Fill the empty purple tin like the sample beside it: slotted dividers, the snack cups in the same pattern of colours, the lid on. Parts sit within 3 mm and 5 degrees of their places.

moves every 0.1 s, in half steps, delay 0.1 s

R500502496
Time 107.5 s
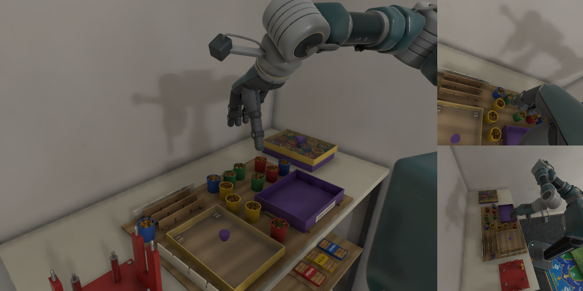C526 R511556389500600501465500594096t515488623i521606624m504606625r487607622l472604602e594513401

B499498505
B499492517
B498484534
B498477549
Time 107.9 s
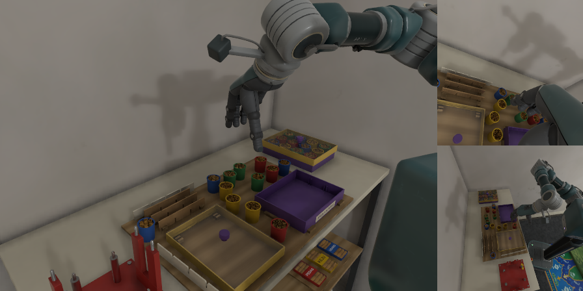C526 R509556387501600501463500593096t515488623i521606624m504606625r487607622l472604602e593513402

B498472561
R502500496 B499468568
B499466573
B499466572
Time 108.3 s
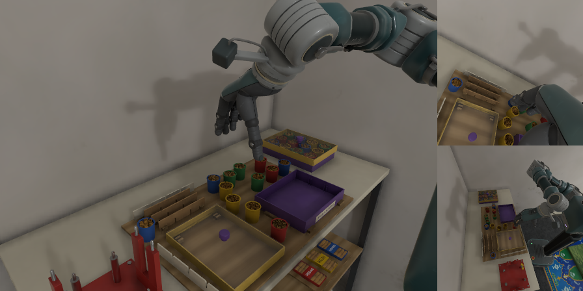C526 R506556378500600501447499585096t515488623i521606624m504606625r487607622l472604602e586513406

B498469567
B498473558
B498479545
B499486530
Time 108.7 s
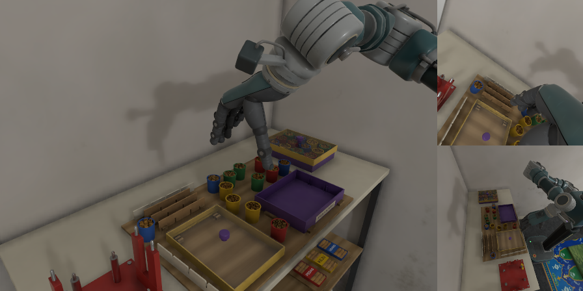C526 R507555368499600501432499573096t515488623i521606624m504606625r487607622l472604602e577513410

B500495514
hold
hold
hold
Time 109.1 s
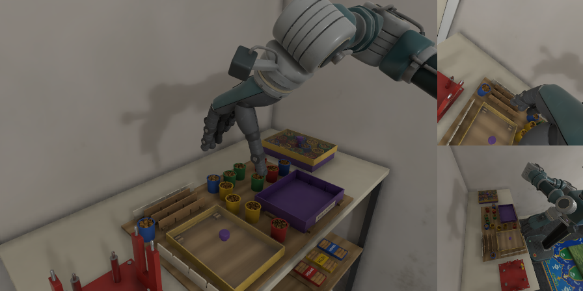C526 R504556365500600501429500571096t515488623i521606624m504606625r487607622l472604602e572513410

hold
hold
hold
hold
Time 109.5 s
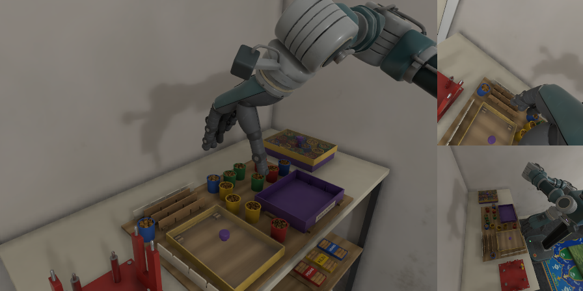C526 R504556365500600501429500571096t515488623i521606624m504606625r487607622l472604602e573513410

hold
Ri501500500r500494501l500499500
Ri502500500m501500500r500467498l502482507
Rm502500500r502438474l505451500
Ri502500500m502500500r502444453l507437475
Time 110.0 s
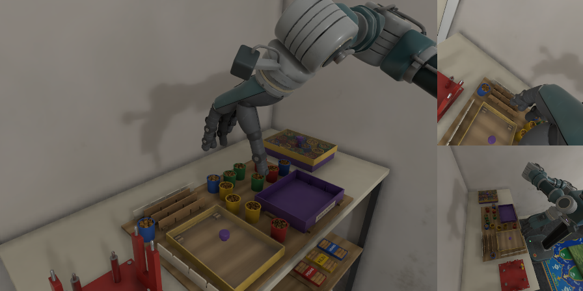C526 R504556365500600501429500571096t515488623i522605624m504606625r487586622l473594607e573513410

Rr503468451l505455455
Rr502492471l503483458
Rr500499490l500499479
Rl501500496
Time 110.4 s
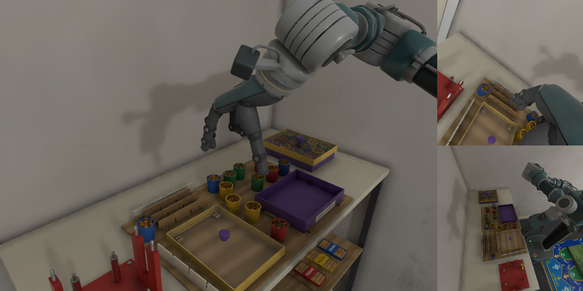C526 R504556365500600501429500571096t515488623i524605624m506606625r490539571l478539564e573513410

Rr500501496l501500497
R500506493496500500500r500500498l501500498
R499512487488502500500r500500498
R494518478477504500500r500500499l500500499e514518520
R492522470466508497500e513522522
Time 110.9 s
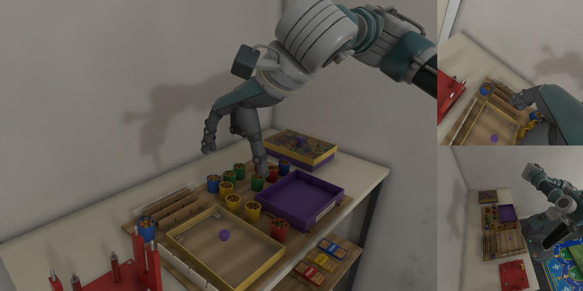C526 R504557364500600497429502571096t515488623i524605624m506606625r490540567l479538560e573515411

R491526461456510496500e512530525
R491526452445514497500e514538529
R488524444435520496500e515546530
R485516439426526492500e516552532
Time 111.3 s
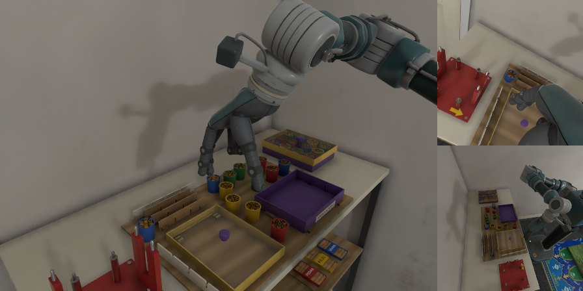C526 R503561356501594467435526572096t515488623i524605624m506606625r490540567l479539559e573519413

R479506436417532488500e516558532
R472490440406538485500e519562533
R464476447397546479500e522570534
R454460464392552473500e523574531
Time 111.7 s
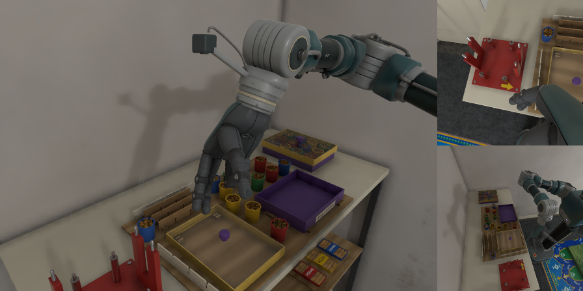C526 R498561342494561421454569556096t515488623i524605624m506606625r490540567l479539559e574529418

R442448488386560467500e526576529
R428442519379566459500e527582526
R418444557373568453500e530586524
R408460600368572448500e532590519
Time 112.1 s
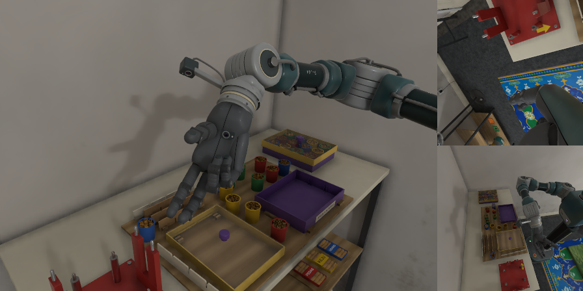C526 R486548338462492408488599496096t515488623i524605624m506606625r490540567l479539559e577543422

R404486641365574442500e537594516
R409518678361576440500e539588512
R420550697364574441500
R431556700375574452500
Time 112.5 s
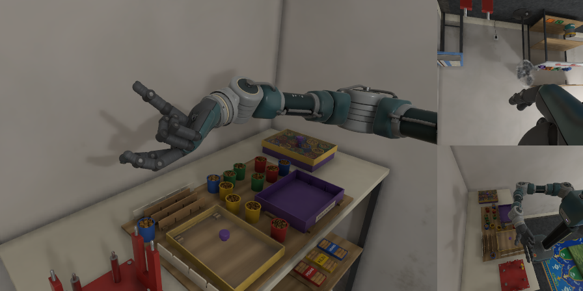C526 R464542368414457472498556417096t515488623i524605624m506606625r490540567l479539559e583559425

R443538688392572470500
R456516678406572481500
R473508673410570488500
R494516665409568491500
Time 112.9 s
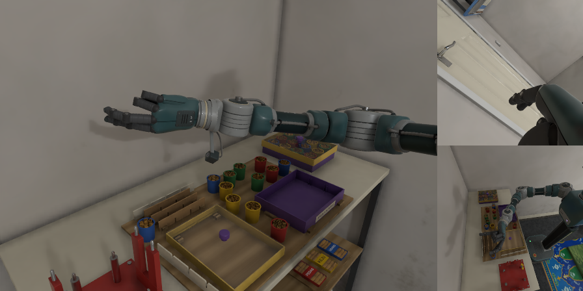C526 R451551411411489544457487411096t515488623i524605624m506606625r490540567l479539559e584569424

R513538654407564492500
R526554633409562491500
R537570611413558490500
R542578584416554491500
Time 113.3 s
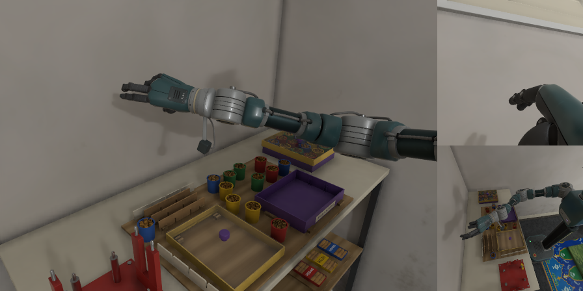C526 R453560444440536572424448462096t515488623i524605624m506606625r490540567l479539559e581573421

R548584562421550491500
R547586542426546488500
R546582524433542488500
R543576507439538487500e487494494
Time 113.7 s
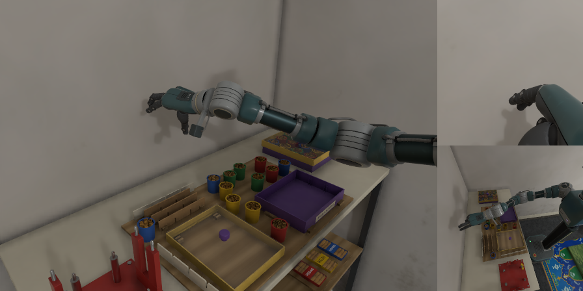C526 R463578459469577555416450523096t515488623i524605624m506606625r490540567l479539559e579576418

R541568495446532487500
R537556488452526489500
R533550485459522489500
R526538485467518491500
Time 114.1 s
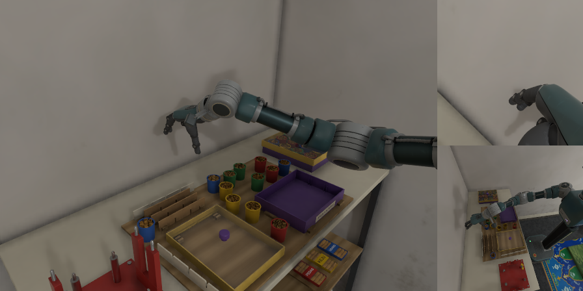C526 R472593459486596525423474558096t515488623i524605624m506606625r490540567l479539559e577577417

R521528485474514492500
R515518486483510494500
R510510489491506496500
hold
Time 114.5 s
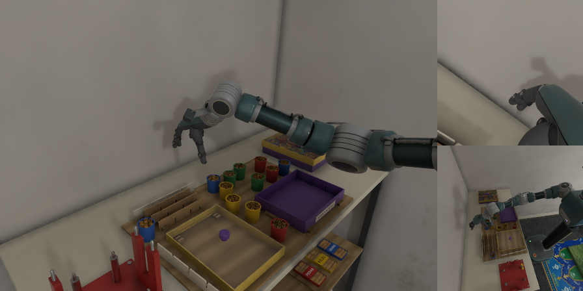C526 R477599456493600506429491570096t515488623i524605624m506606625r490540567l479539559e576578416

hold
R500500496500500500500
hold
R500504496t500502501i500495501m500498500
R497520495t500507501i500489501m500492500
R491542492501500497500t500511501i500486501m500488500
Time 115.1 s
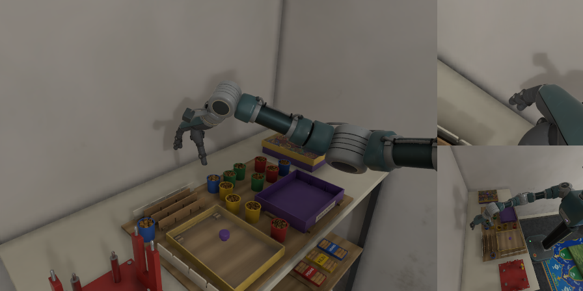C526 R477600456494600505429492570096t515488623i524604625m506606625r490540567l479539559e576578416

R488550491t500512501i500488500m500488500
R488544491t500512500i500489500m500488500
R494526494t500512500i500489500m500488500
R499510494t500512500i500489500m500488500
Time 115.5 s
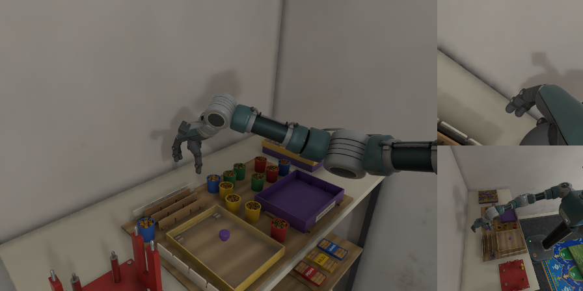C526 R475609455495600505429493570073t515502625i524588626m506592625r490540567l479539559e575581413

Rt500512500i500489500m500488500
Rt500511500i500488500m500488500
Rt500510500i500487500m500488500
Rt500510500i500487500m500488500
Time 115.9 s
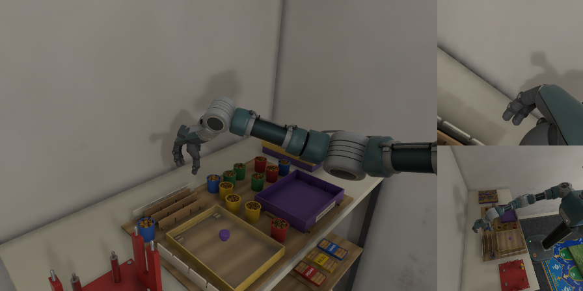C526 R474610455495600505429493571044t515516624i524574626m506577625r490540567l479539559e574581413

Rt500510500i500494500m500488500
Rt500510500i500495500m500495500
R503500494t500504500m500495500
Rt500504500
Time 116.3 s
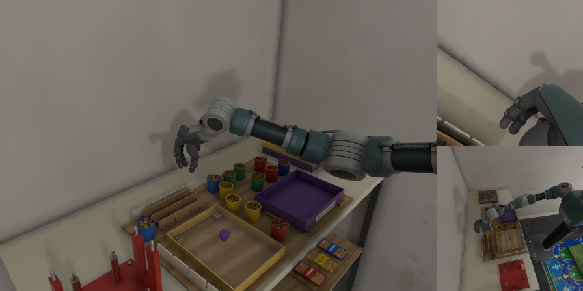C526 R474610455495600505429493570020t515528625i524563626m506563626r490540567l479539559e574581413

Rt500502499i500498499m500498499r500500499
R501500495t500509497i499495498m500496498r500501498l500501499
Rt500501500i500499500m500499500r500500499l500501500
Rt500505499i499498500m500497500r500500499l500500499
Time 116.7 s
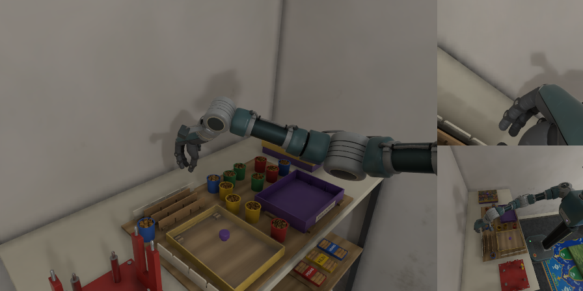C526 R475610454495600505429493571012t515533624i524559625m506560625r490540566l479539559e575582413

R502510499t501509498i499496499m500496499r500500497l500500498
R503530505t500499501i500502500m500501500r500500501l500500501
R503550510
R503562505r500500502
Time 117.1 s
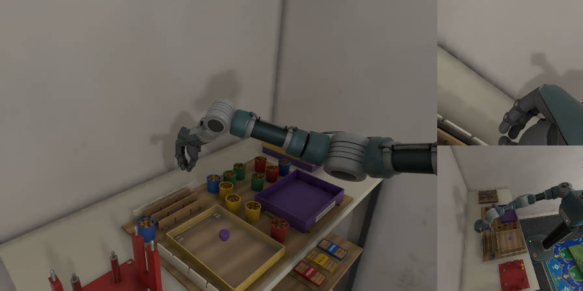C526 R475612455495600505429493571002t516540622i523556624m506557624r490540564l478539558e575582413

R503564498
R503562494
R501548495t500506500i500496500m500496500
R502532496
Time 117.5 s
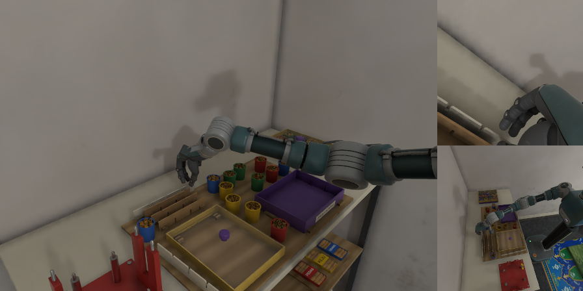C526 R475625456495600505429493570012t515533625i523560625m506560625r490540566l478539560e575587411

R502516496t500506500i500495500m500496500
Rt500505500i500495500m500496500
Rt500505500i500495500m500496500
Rt500502499i500498500m501500500
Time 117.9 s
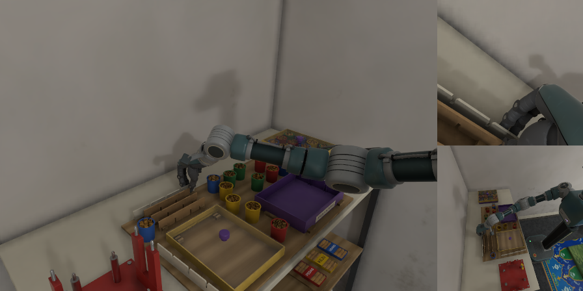C526 R475630456495600505429493570002t515539625i524556625m506556625r490540566l478539560e575589410

R500492496t500507498i499498499m500499499l501500499
R500474496t501511496i499497498m500497498r500500497l501500497
R502450496t501514495i499495497m499495497
R508428498500498500500t501512495r500500497
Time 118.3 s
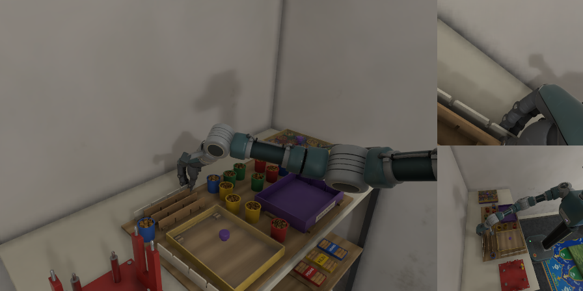C526 R475628456495600505429493571000t515541625i524555626m506555625r490540565l479539559e575588410

R521420500500492500500t501512496i499493498m499494498r500500497l500500498e513466530
R541426504500484500500m500494498l501500498
R569446506500474500500i498493498r500500497l501501498
R596472509500462500500m500494497r500500497l500501498
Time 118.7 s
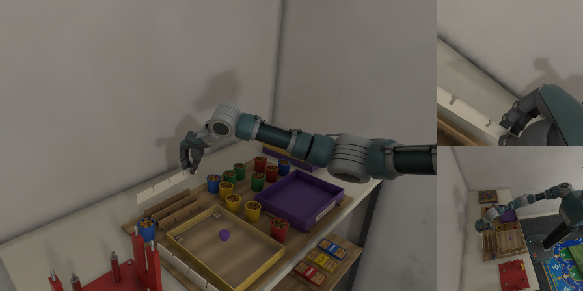C526 R479613457495600505426493566000t515541624i524554625m506555625r490540561l479539556e580584415

R613490511500454500500
R621498513500452500500r500501497l500500498
R620500511500452500500
R620500511500452500500t502513495l500501498
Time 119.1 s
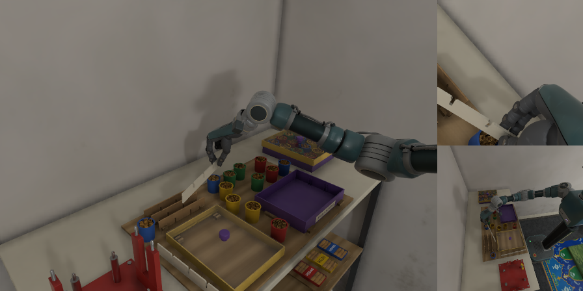C526 R500609459493600503409493542000t515541625i524554625m506555625r490540559l479540553e602587423

R620500511499450498500
R620500511499450498500r499501499
R620502511498452501500
R617504510498454501500
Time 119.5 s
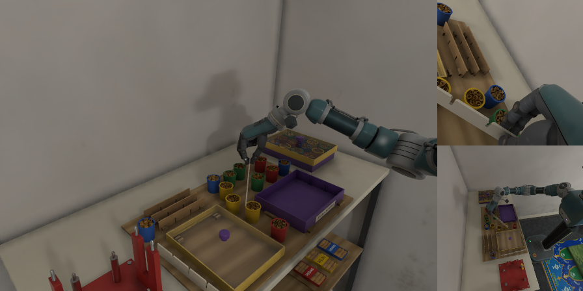C526 R525609462493600501401493508000t515541624i524554626m506555625r490541557l478541552e623587426

R606508510499458498500r500502499
R586514508499464498500
R563526505499474498500
R540536502499484498500
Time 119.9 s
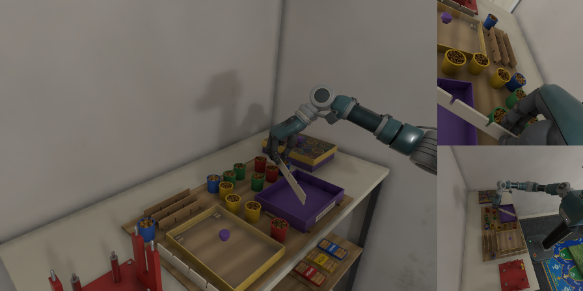C526 R546610465493600499403493478000t515541624i524554626m506555625r490543556l478541551e637585426

R522534499500492500500
R508520498
hold
R500500496
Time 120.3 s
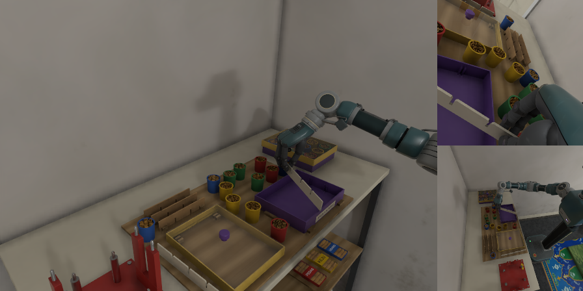C526 R552616466493600498405493471000t515541624i524554626m506555625r490543556l478541551e640586424

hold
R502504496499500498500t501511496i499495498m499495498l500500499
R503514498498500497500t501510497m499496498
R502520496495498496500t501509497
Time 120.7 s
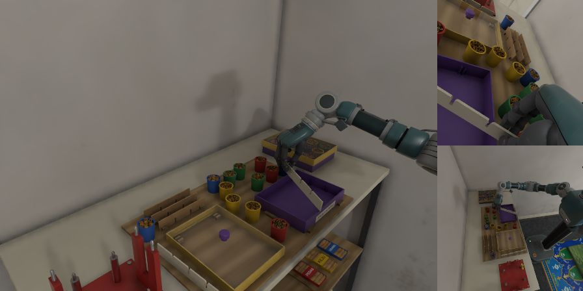C526 R552616466493600498405493471000t515541624i524554626m506555625r490543556l478542551e640586424

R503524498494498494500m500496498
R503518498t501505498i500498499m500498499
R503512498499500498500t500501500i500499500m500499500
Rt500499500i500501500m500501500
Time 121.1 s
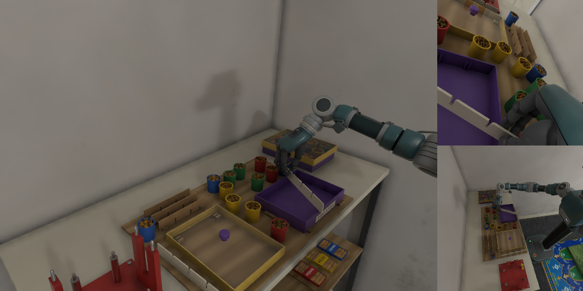C526 R552620466497600494405495470000t515541625i524555625m506555625r490543556l478541551e638587424

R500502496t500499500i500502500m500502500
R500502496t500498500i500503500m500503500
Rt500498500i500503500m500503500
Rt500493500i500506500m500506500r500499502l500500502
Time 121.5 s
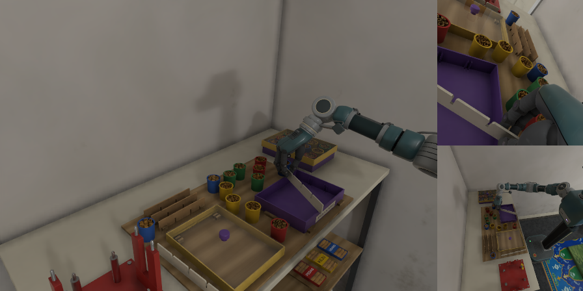C526 R553621466497600494405495470003t515539625i524557625m506557625r490543556l478541551e637587424

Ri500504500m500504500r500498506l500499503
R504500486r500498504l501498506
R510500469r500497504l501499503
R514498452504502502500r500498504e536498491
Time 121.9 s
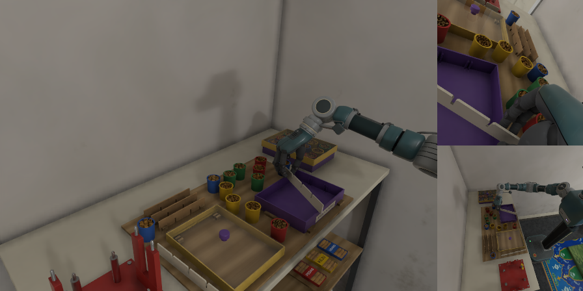C526 R553621465497600494405495470014t515533625i524562626m506562625r490541560l478540554e638587424

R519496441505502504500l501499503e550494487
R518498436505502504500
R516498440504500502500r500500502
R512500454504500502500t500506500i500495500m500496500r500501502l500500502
